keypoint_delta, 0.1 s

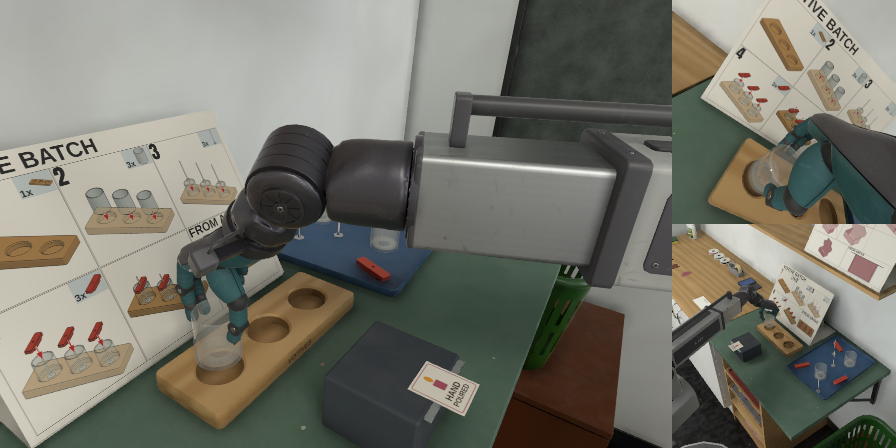R -125 331 421, 0 100 1, -78 0 63, 49, tips 15 14 122, 24 78 123, 6 79 123, -8 28 65, -17 31 56. Camera 426, 2 43 90, 100 -5 0

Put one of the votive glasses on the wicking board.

R499512500488500508511500490t501515497i499491499m500491498r500500499l501499502
